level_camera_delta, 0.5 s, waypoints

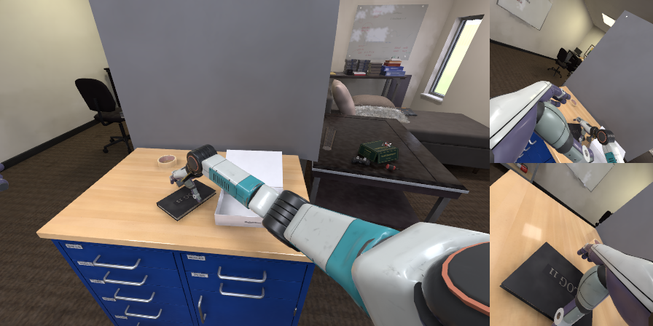R -219 495 604, -1 100 9, -78 -6 62, 93, tips 15 -28 111, 21 123 106, 4 125 108, -13 126 105, -30 120 83. L -343 155 231, 64 27 72, 76 -9 -64, 93, tips 15 10 122, 21 -103 119, 4 -105 123, -13 -106 119, -28 -101 98. Camera 541, 0 52 85, 100 0 0

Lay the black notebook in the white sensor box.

R496538505491500494500t500497498i500502499m500500501r500500501l500500500 L500500499500500500500
